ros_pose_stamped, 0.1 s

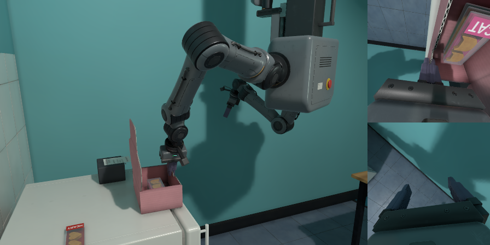R 579 -331 1019, 46 -8 -89, 39 -88 28, 94. L 308 439 927, 36 -20 -91, 49 87 0, 3. Camera -428 1124 1355, 68 -70 -22, -72 -69 -2
right_pose: {position: {x: 0.5788, y: -0.3308, z: 1.0187}, orientation: {x: 0.944, y: 0.230, z: 0.219, w: 0.093}}
right_gripper: {position: 0.0940}
left_pose: {position: {x: 0.3084, y: 0.4387, z: 0.9266}, orientation: {x: 0.247, y: 0.947, z: -0.051, w: 0.201}}
left_gripper: {position: 0.0026}

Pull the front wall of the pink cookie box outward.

right_pose: {position: {x: 0.5788, y: -0.3308, z: 1.0188}, orientation: {x: 0.944, y: 0.230, z: 0.219, w: 0.093}}
left_pose: {position: {x: 0.3084, y: 0.4387, z: 0.9267}, orientation: {x: 0.248, y: 0.946, z: -0.051, w: 0.201}}
left_gripper: {position: 0.0396}
